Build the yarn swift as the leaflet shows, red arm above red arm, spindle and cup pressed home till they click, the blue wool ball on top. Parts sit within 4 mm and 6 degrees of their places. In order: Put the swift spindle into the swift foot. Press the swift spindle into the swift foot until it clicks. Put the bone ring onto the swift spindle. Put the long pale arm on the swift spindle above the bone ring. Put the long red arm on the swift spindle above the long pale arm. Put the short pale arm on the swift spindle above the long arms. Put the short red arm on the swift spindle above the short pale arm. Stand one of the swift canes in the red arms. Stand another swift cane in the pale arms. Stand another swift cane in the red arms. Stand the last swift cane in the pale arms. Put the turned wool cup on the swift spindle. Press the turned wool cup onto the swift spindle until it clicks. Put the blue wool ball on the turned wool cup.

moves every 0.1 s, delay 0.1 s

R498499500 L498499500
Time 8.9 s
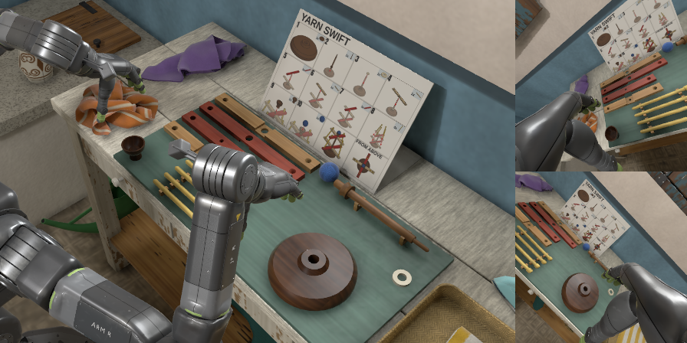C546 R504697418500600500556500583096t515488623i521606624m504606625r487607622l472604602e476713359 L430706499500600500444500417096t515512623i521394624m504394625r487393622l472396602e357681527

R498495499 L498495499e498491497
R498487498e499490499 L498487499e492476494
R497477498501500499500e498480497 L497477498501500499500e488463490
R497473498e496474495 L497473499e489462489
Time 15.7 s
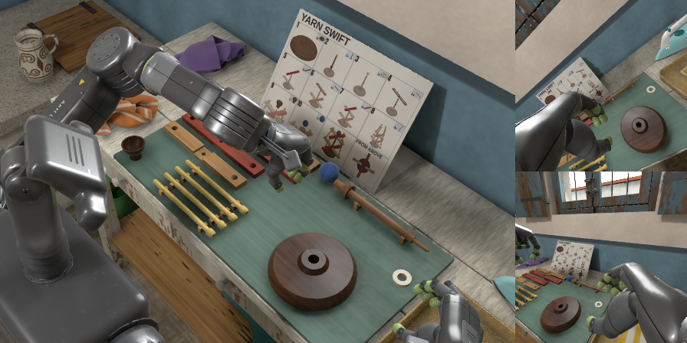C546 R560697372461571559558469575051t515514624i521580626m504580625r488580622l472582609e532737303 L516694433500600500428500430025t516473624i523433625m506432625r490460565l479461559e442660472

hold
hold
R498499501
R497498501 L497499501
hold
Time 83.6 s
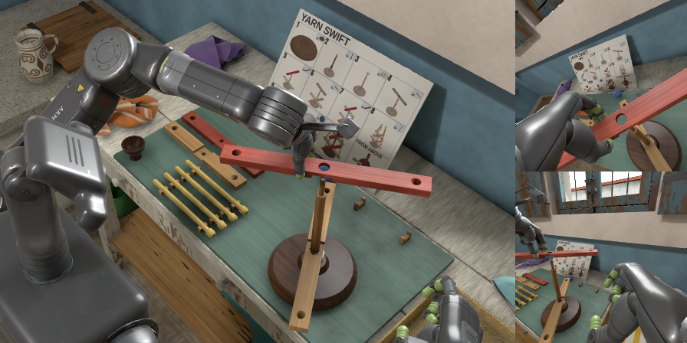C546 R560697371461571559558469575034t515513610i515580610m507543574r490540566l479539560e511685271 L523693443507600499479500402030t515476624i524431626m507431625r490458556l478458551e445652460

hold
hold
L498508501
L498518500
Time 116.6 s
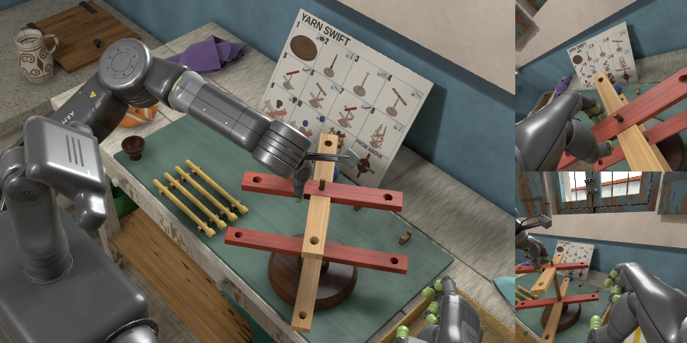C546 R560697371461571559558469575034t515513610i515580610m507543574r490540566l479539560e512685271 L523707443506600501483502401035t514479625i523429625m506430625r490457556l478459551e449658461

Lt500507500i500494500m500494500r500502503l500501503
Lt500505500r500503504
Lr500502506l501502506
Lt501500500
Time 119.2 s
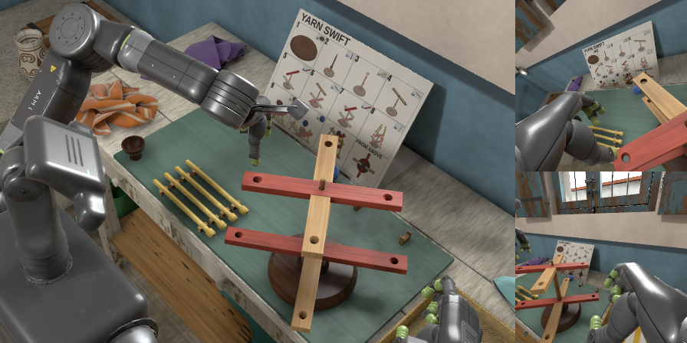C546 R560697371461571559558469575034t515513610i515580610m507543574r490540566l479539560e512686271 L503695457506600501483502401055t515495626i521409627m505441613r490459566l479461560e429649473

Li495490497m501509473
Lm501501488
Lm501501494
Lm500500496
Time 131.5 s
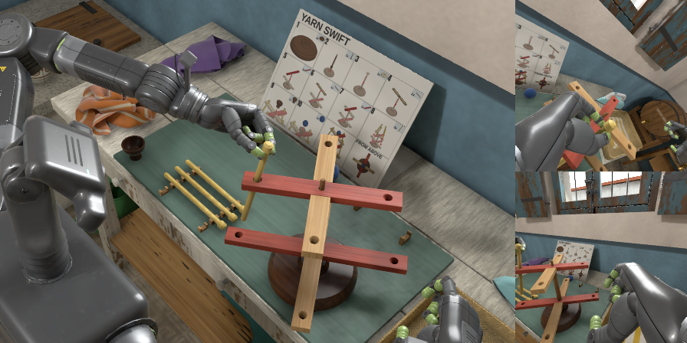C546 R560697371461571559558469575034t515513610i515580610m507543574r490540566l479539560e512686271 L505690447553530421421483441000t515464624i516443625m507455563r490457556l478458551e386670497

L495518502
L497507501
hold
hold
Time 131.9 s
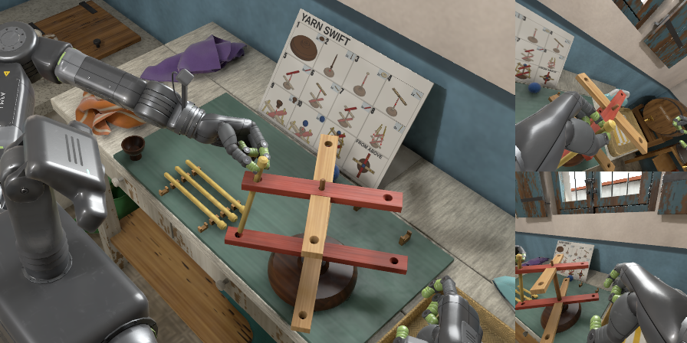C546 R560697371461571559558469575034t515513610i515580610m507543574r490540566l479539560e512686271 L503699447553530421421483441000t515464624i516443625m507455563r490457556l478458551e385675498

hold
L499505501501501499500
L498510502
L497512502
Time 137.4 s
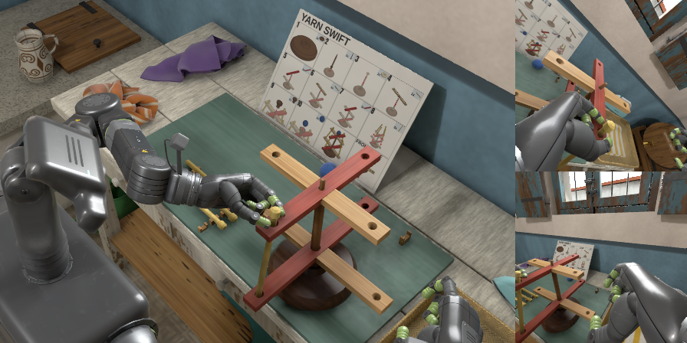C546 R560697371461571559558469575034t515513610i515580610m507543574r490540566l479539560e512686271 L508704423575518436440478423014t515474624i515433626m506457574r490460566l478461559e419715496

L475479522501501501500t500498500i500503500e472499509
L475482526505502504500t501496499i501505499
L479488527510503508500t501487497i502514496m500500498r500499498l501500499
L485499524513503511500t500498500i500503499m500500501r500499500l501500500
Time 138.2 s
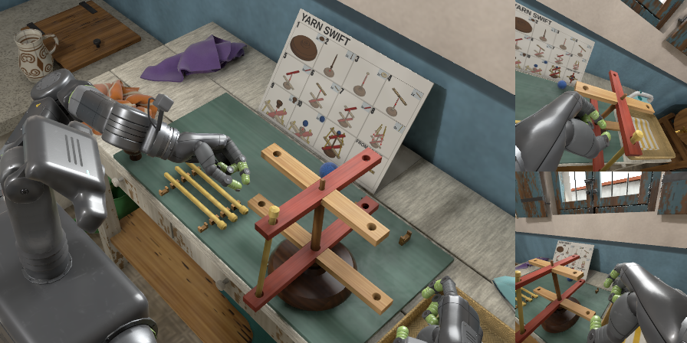C546 R560697371461571559558469575034t515513610i515580610m507543574r490540566l479539560e512686271 L494702440564548440439484422003t516467623i516441624m506457573r490460565l479461559e398706502

L493513519516504513500
L493513518516504513500
L493514518515503513500
L493517518515503513500e500487500
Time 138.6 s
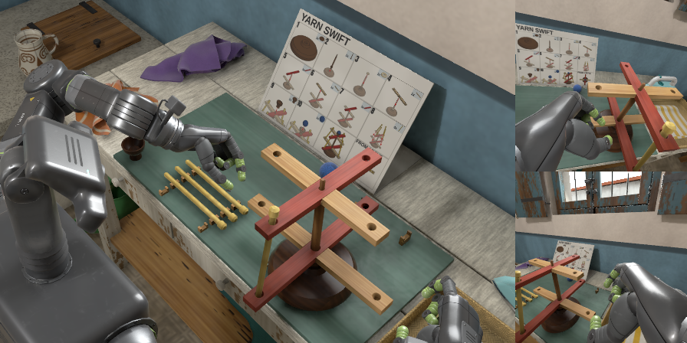C546 R560697371461571559558469575034t515513610i515580610m507543574r490540566l479539560e512686271 L491708447549571450437489423010t515471625i515436625m506457574r490459566l479461559e396700502

L494521517515504513500
L494526517516504513500
L494531517516504513500
L494536518516503513500
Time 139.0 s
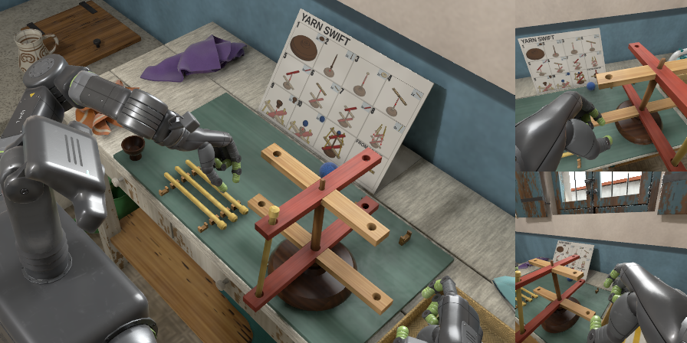C546 R560697371461571559558469575034t515513610i515580610m507543574r490540566l479539560e512686271 L488719455532588465434494425010t515471625i515436625m506457574r490459566l479461559e397697502

L493541517515503513500
L493544517515504513500
L493544517515504513500e509507499
L494544517516504513500e511507499
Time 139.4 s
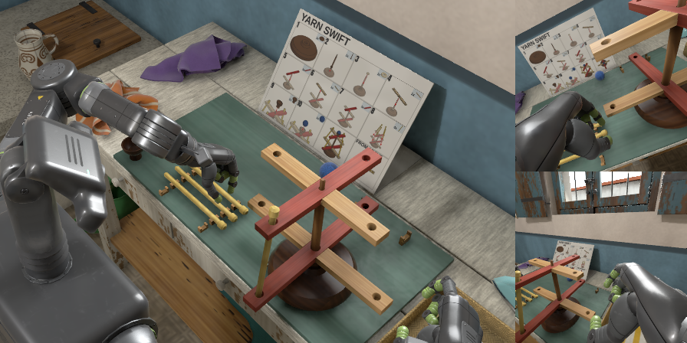C546 R560697371461571559558469575034t515513610i515580610m507543574r490540566l479539560e512686271 L485736462514598483431497428010t515471625i515436625m506457574r490459566l479461559e399699502

L494545517516504513500e513509498
L494546516516504513500e514512498
L494542516514503511500e513513497
L495528510509502507500e510508497
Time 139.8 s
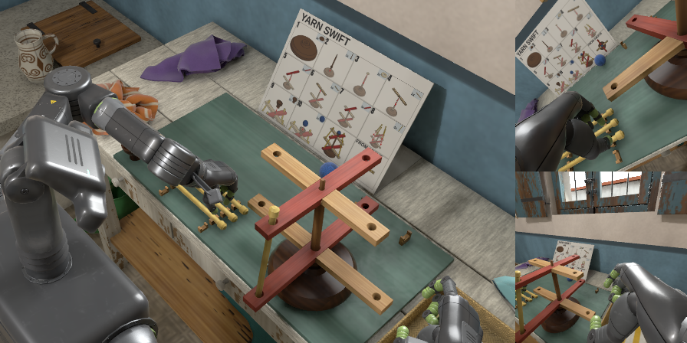C546 R560697371461571559558469575034t515513610i515580610m507543574r490540566l479539560e512686271 L482754470495600504428499431010t515471625i515436625m506457574r490459566l479461559e404703501

L497510505504501503500
L499500501
hold
hold
hold
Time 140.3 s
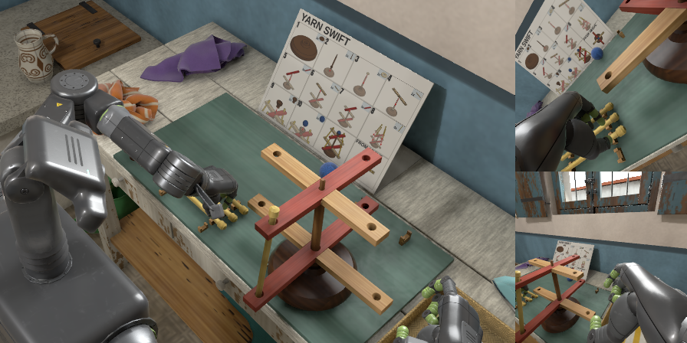C546 R560697371461571559558469575034t515513610i515580610m507543574r490540566l479539560e512686271 L481759472490599510427500432010t515471625i515436625m506457574r490459566l479461559e406705501

L499509501
L498518502
L497519502
L497513502
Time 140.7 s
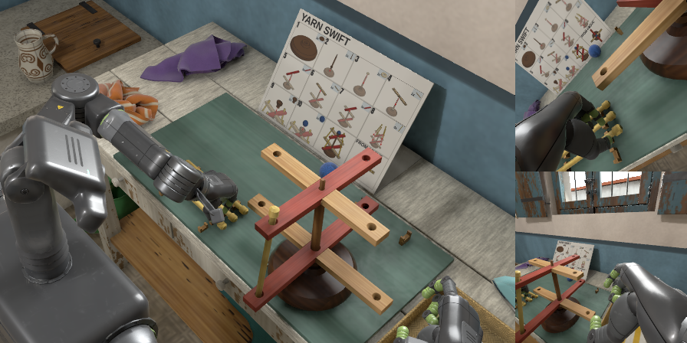C546 R560697371461571559558469575034t515513610i515580610m507543574r490540566l479539560e512686271 L481764472490599510427500432010t515471625i515436625m506457574r490459566l479461559e406707501

L498510501
L499509501
L499509502
L498509502
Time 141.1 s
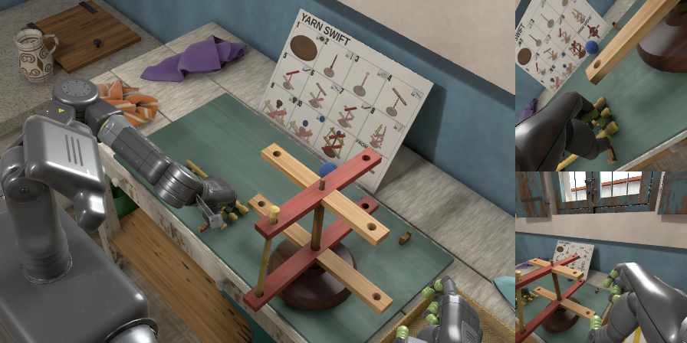C546 R560697371461571559558469575034t515513610i515580610m507543574r490540566l479539560e512686271 L480768473490599510427500432010t515471625i515436625m506457574r490459566l479461559e405710501

L498506502
hold
hold
Lt500496500i500501500
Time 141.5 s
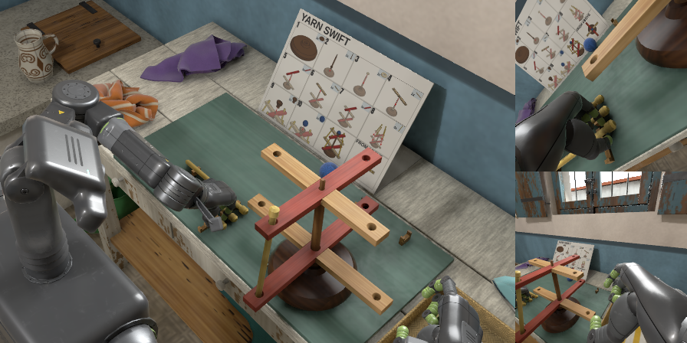C546 R560697371461571559558469575034t515513610i515580610m507543574r490540566l479539560e512686271 L480770473490599510427500432010t515471625i515436625m506457574r490459566l479461559e404711501

Lt500494500i500504501
Lt500494500
Lt499494500i500505500
Lt500495500i501507500
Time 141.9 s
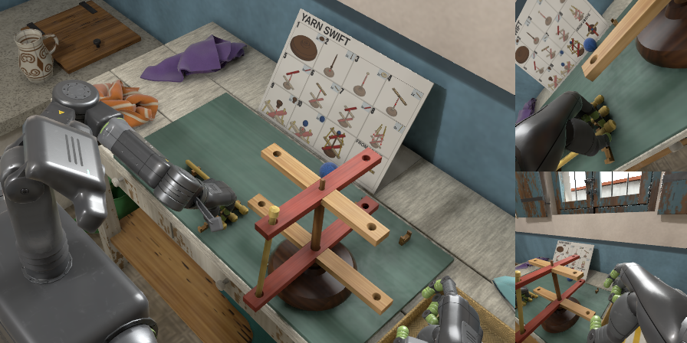C546 R560697371461571559558469575034t515513610i515580610m507543574r490540566l479539560e512686271 L480770473490599510427500432003t515466625i516440626m506457574r490459566l479461559e404711501

Lt500500499i501507500
Lt500495498i501505498
Lt501489496i502510495m500500498r500500498l500500498
Lt501483495i502513494m500500497r500500497
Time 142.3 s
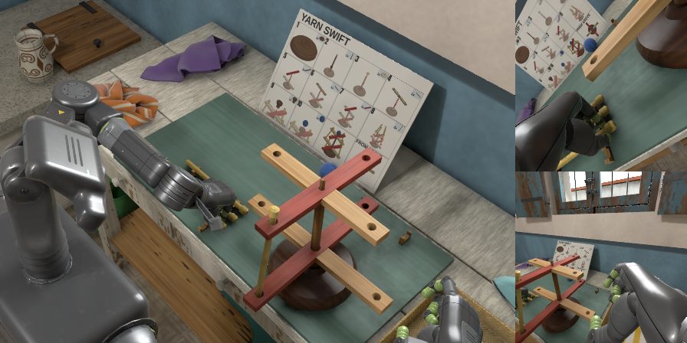C546 R560697371461571559558469575034t515513610i515580610m507543574r490540566l479539560e512686271 L480770473490599510427500432001t515466625i516443626m506457574r490459566l479461559e404711501

Lt501483495m500500497l501500497
Li502514495m500500497r500500497
Lt501485495m500500497r500500497l501499498
Lm500500497l501500498
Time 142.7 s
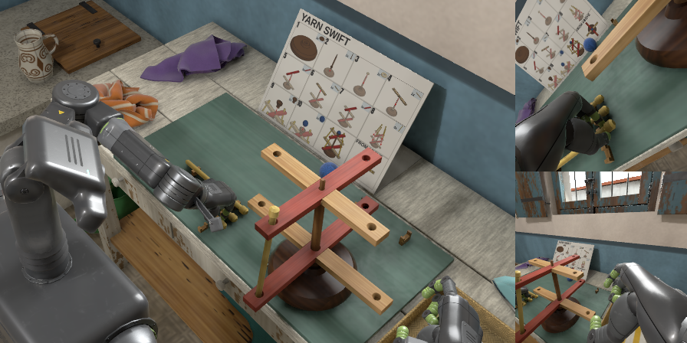C546 R560697371461571559558469575034t515513610i515580610m507543574r490540566l479539560e512686271 L480770473490599510427500432000t515464624i516442626m506456570r490460562l479461556e404711501

Lm500500497r500500497l500500498
hold
Lm500500497r500500497l500500498
L499495501498500498500
L498487503496500496500
L495477505492500493500m500499497r499499499l500499499
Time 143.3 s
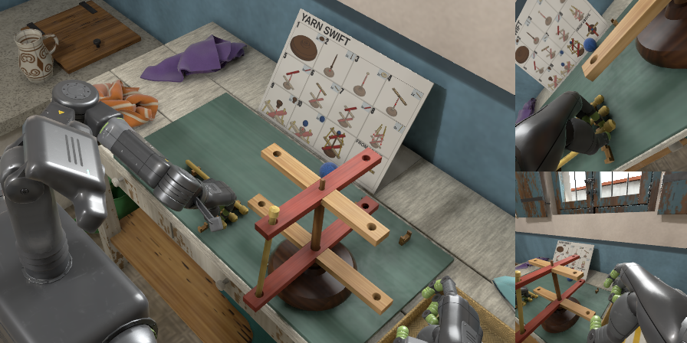C546 R560697371461571559558469575034t515513610i515580610m507543574r490540566l479539560e512686271 L480770473491599509427500432000t515464624i516442626m506456566r491460558l479460553e404711501

L493469506489500490500e464486505
L492463507487500488500e458484503
L493460508485500487500t502486495r500499499l500499499e455486500
L495456507485500487500e458486498
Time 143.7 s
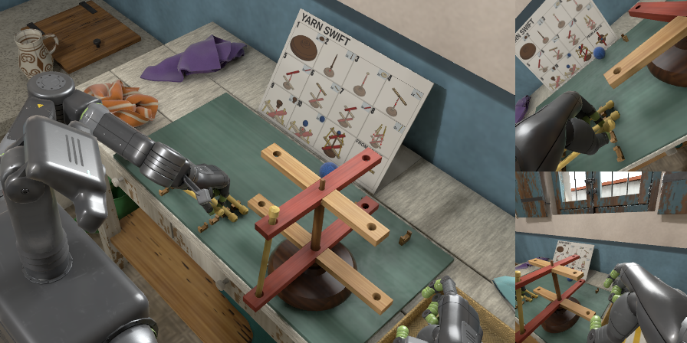C546 R560697371461571559558469575034t515513610i515580610m507543574r490540566l479539560e512686271 L478759474504600496427500432000t515464624i516442626m507455563r490459557l479460552e391706502

L497451505486501489500
L500445503488503492500r500498499l500499499
L502444502489504494500
L503444501489504494500
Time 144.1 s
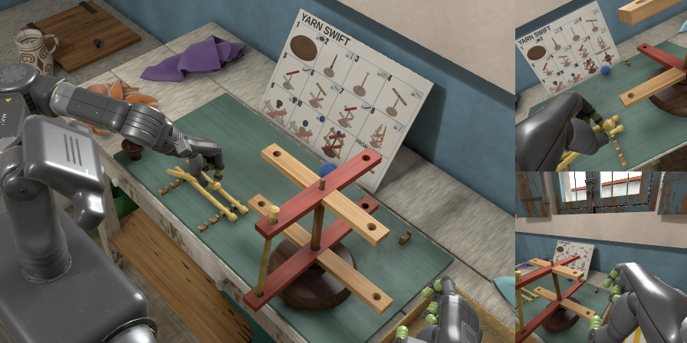C546 R560697371461571559558469575034t515513610i515580610m507543574r490540566l479539560e512686271 L478739476519596477426499433000t515464624i516442626m507455563r490458556l478459551e377700501

L503445501489503495500
L503445501490503495500e500484499
L503445501490504495500e502483499
L503444501489504495500
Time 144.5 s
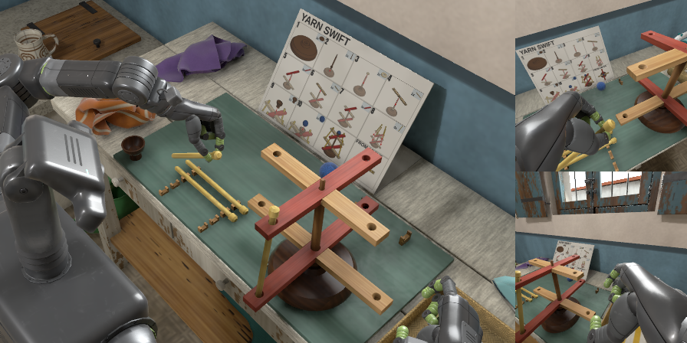C546 R560697371461571559558469575034t515513610i515580610m507543574r490540566l479539560e512686271 L479716475524589463422495437000t515464624i516442626m507455563r490457556l478458551e375694501

L503444501489504495500
L503445501490504495500
L503445500490504494500
L503445500490503494500
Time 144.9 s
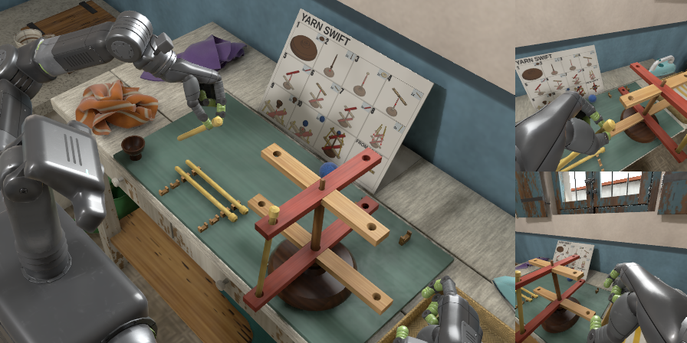C546 R560697371461571559558469575034t515513610i515580610m507543574r490540566l479539560e512686271 L481694475528581449418492443000t515464624i516442626m507455563r490457556l478458551e378689501

Re500501500 L503445500489503495500e515484499
L504444501489504495500e518481498
L504445501490504495500
L509448497489504494500
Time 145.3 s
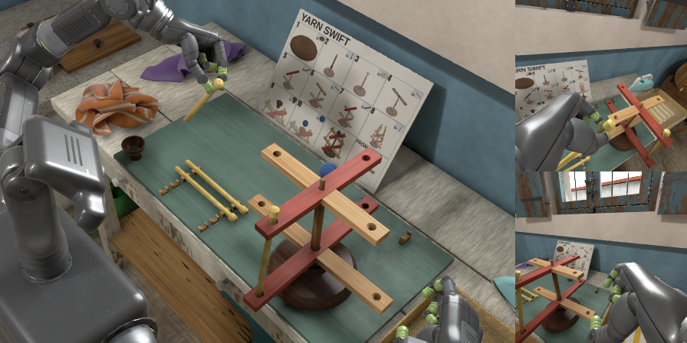C546 R560697371461571559558469575034t515513610i515580610m507543574r490540566l479539560e512686271 L483671474531571436415491448000t515464624i516442626m507455563r490457556l478458551e384683500

L517453492488504493500
L529465487487503493500
L540481481488503493500
L547497477489502493500e533505498
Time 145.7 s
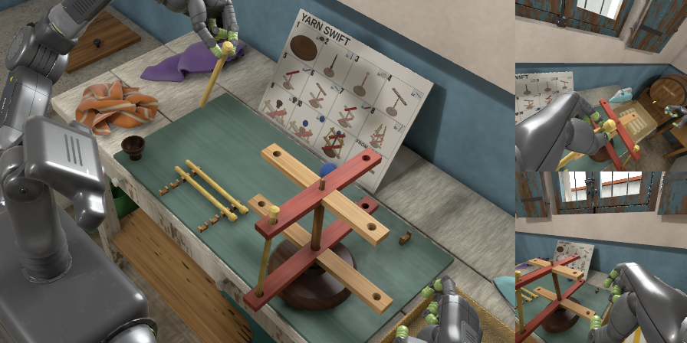C546 R560697371461571559558469575034t515513610i515580610m507543574r490540566l479539560e512686271 L489651471533556424411491455000t515464624i516442626m507455563r490457556l478458551e395678499

L549505476489502493500e532506496
L548507476489501494500e533508495
L547510477490501495500e536512494
L537506480492501495500e529509494
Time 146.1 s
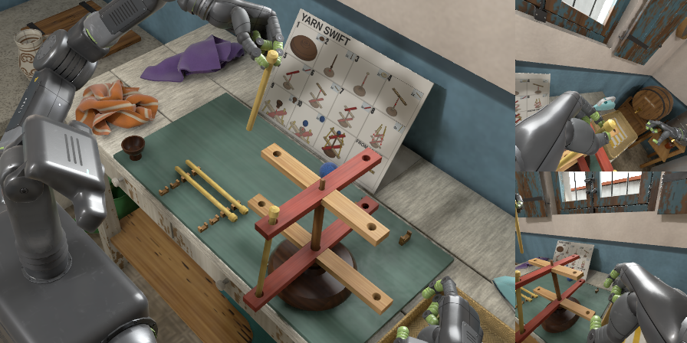C546 R560697371461571559558469575034t515513610i515580610m507543574r490540566l479539560e512686271 L510651461534542416409492459000t515464624i516442626m507455563r490457556l478458551e409680498

L519504490
hold
L497499501
hold
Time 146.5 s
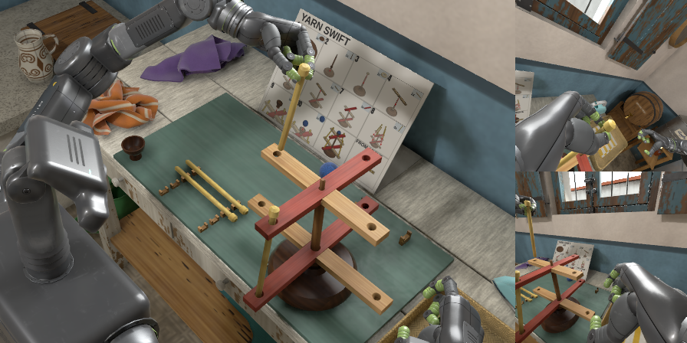C546 R560697371461571559558469575034t515513610i515580610m507543574r490540566l479539560e512686271 L520653455535534413408493461000t515464624i516442626m507455563r490457556l478458551e417682497

hold
hold
hold
hold
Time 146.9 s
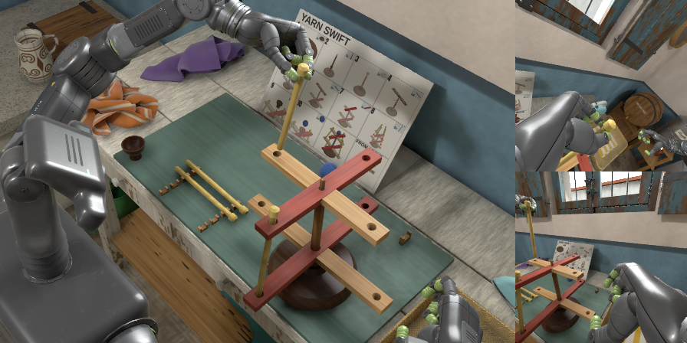C546 R560697371461571559558469575034t515513610i515580610m507543574r490540566l479539560e512686271 L520653456535534413409493460000t515464624i516442626m507455563r490457556l478458551e417682497

L498499500
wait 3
L498504501
L496510502
L496512503
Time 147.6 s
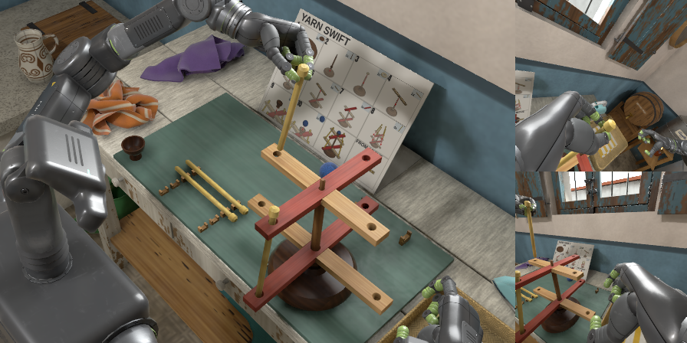C546 R560697371461571559558469575034t515513610i515580610m507543574r490540566l479539560e512686271 L520653455535534413409493460000t515464624i516442626m507455563r490457556l478458551e416682497

L496509503
L497508502
L497508502
hold
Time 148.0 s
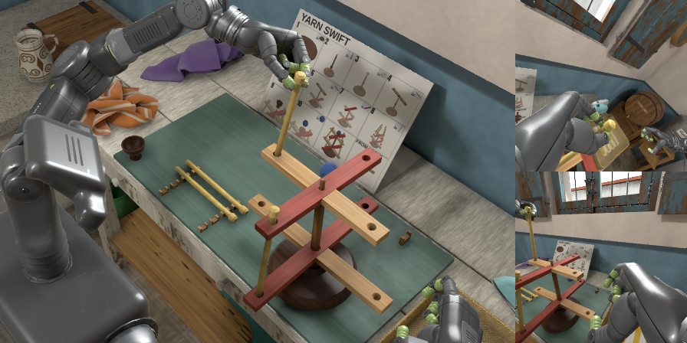C546 R560697371461571559558469575034t515513610i515580610m507543574r490540566l479539560e512686271 L519658456535534413409493460000t515464624i516442626m507455563r490457556l478458551e414686498

L498501501
hold
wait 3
L498498501
hold
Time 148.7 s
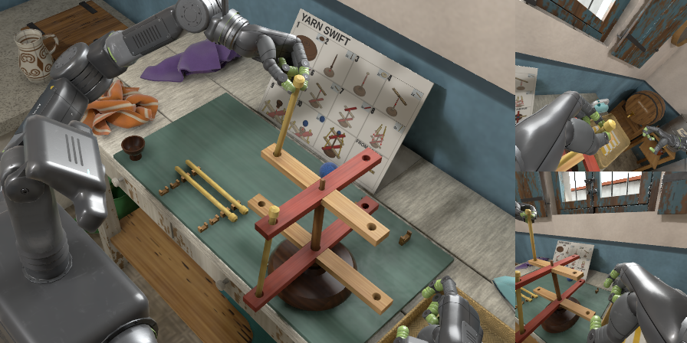C546 R560697371461571559558469575034t515513610i515580610m507543574r490540566l479539560e512686271 L518660457535534413409493460000t515464624i516442626m507455563r490457556l478458551e414687498

hold
hold
L497512502
L495525504
L493533506
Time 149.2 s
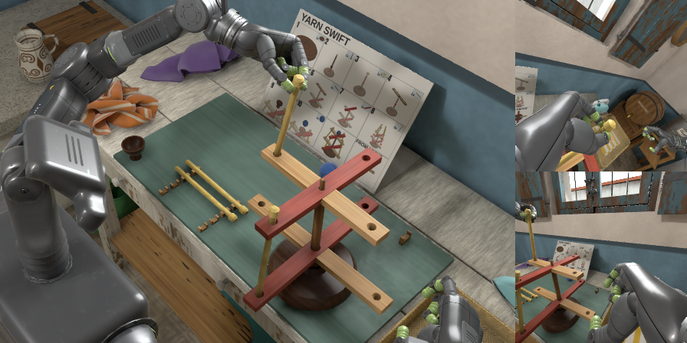C546 R560697371461571559558469575034t515513610i515580610m507543574r490540566l479539560e512686271 L518660457535534413409493460000t515464624i516442626m507455563r490457556l478458551e413687499

L493532506
L494532506e488517504
L494532505e486516504
L493531505
